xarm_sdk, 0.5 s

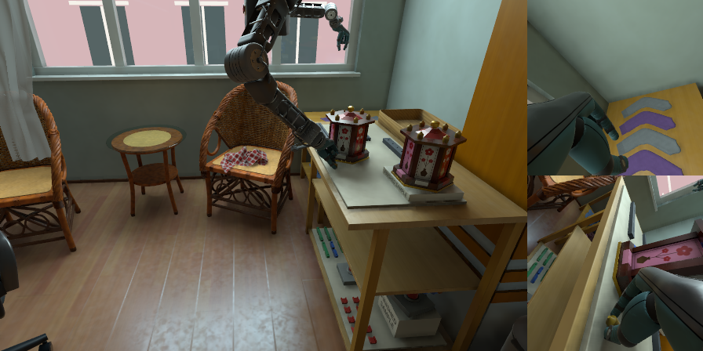R 248 -285 806, 54 -20 -82, 35 94 0, 5, tips 14 33 125, 15 63 126, 6 43 74, -10 41 66. L 500 596 1147, 0 0 -100, -87 -50 0, 14, tips 15 -26 124, 15 -68 126, 6 -44 74, -10 -40 66. Base. Camera -122 -1437 1375, 7 88 -47, 100 -7 0
right.set_servo_cartesian([248.4, -285.3, 806.3, 179.9, 35.0, 159.6])
right.set_gripper_position(45)
right.move_thumb(14.2, 33.2, 125.2)
right.move_index(15.0, 63.1, 126.2)
right.move_middle(6.3, 43.4, 74.2)
right.move_ring(-9.9, 40.5, 66.1)
left.set_servo_cartesian([499.9, 595.9, 1147.3, 180.0, 0.2, -60.0])
left.set_gripper_position(127)
left.move_thumb(15.0, -26.3, 124.3)
left.move_index(15.4, -67.5, 125.6)
left.move_middle(6.3, -43.9, 74.2)
left.move_ring(-9.9, -39.9, 65.8)
base.move(0.0, 0.0, 0.0)

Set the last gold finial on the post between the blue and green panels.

right.set_servo_cartesian([244.6, -285.4, 815.1, 180.3, 35.3, 160.3])
right.set_gripper_position(0)
right.move_thumb(16.4, 48.5, 119.1)
right.move_index(18.1, 47.8, 120.3)
right.move_middle(6.4, 43.6, 69.1)
right.move_ring(-9.9, 40.6, 60.8)
left.set_servo_cartesian([499.8, 596.0, 1147.4, 180.0, 0.3, -60.0])
left.set_gripper_position(123)
left.move_thumb(15.0, -25.8, 124.3)
left.move_index(15.3, -67.2, 125.6)
left.move_middle(6.1, -43.6, 73.7)
left.move_ring(-9.9, -39.9, 65.9)
